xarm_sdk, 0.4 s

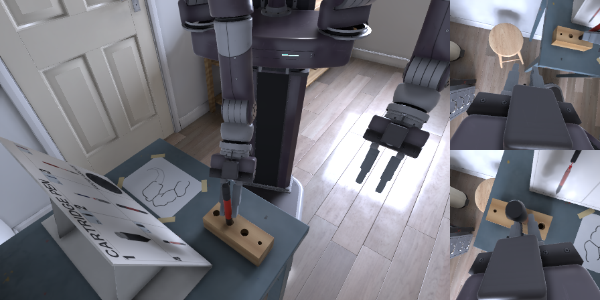R 494 0 76, 62 4 -79, 7 -100 0, 15. L 417 273 162, 58 -26 -78, -40 -92 1, 26. Base. Camera 832 119 584, -70 -25 -67, -29 96 -5
right.set_servo_cartesian([493.6, 0.3, 75.7, 179.9, -38.1, 4.2])
right.set_gripper_position(136)
left.set_servo_cartesian([417.4, 272.9, 162.0, 179.5, -39.1, -23.2])
left.set_gripper_position(239)
base.move(0.0, 0.0, 0.0)

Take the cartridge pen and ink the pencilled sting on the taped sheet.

right.set_servo_cartesian([493.5, 0.4, 78.9, 179.9, -38.1, 4.2])
right.set_gripper_position(85)
left.set_servo_cartesian([417.3, 272.9, 162.0, 179.5, -39.1, -23.2])
base.move(0.1, 0.0, 0.0)
